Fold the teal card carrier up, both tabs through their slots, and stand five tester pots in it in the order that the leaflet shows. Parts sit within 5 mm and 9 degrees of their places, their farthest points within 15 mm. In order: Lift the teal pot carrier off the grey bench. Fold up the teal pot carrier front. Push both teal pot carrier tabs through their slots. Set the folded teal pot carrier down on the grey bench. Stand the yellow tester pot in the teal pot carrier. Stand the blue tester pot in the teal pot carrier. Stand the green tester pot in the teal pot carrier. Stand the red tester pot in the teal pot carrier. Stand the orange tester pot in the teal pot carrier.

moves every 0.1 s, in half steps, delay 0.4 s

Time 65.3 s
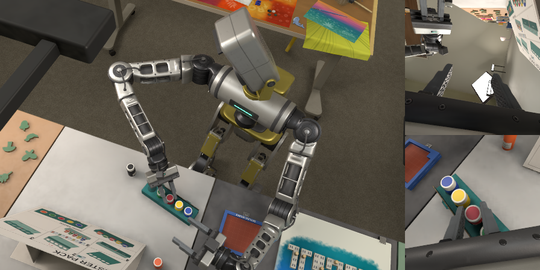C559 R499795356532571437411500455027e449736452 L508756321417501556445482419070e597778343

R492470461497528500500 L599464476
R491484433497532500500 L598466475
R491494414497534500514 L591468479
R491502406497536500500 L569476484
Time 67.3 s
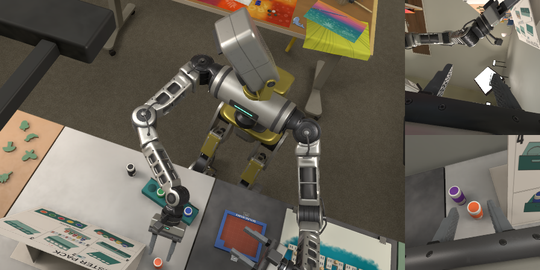C559 R491787305476566428405500532052e473742409 L549741311417501556445482419070e620774338

R497520487
hold
hold
R500500500500502500471
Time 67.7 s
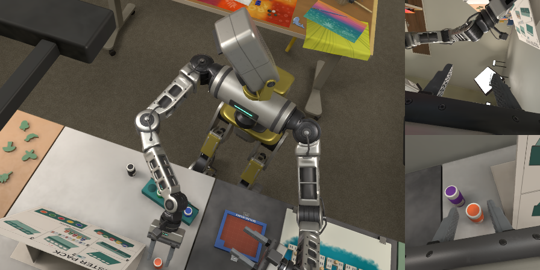C559 R490794301476566429405500532052e476745407 L549741311417501556445482419070e620774338

R500500500
hold
hold
R500496500500498500500
R500480500500494500500
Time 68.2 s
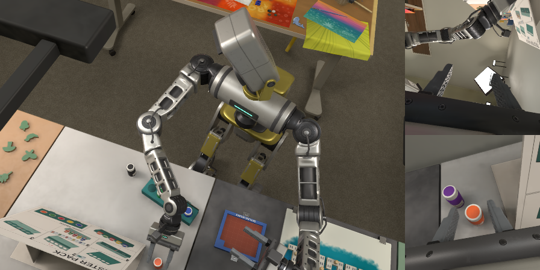C559 R490795300476566429405500532052e478747406 L549741311417501556445482419070e620774338

R501458499500490500500
R503434500500484500500
R504420507500478500500e472454520
R500430530500474500500e455456537
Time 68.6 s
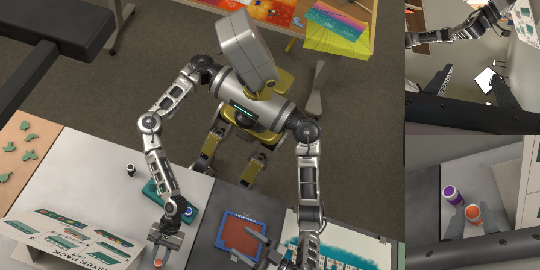C559 R490795300476566429405500532027e478747406 L549741311417501556445482419070e620774338

R494452553500472500500
R488480577500472500500
R486494593500474500500
R484502600501474499500
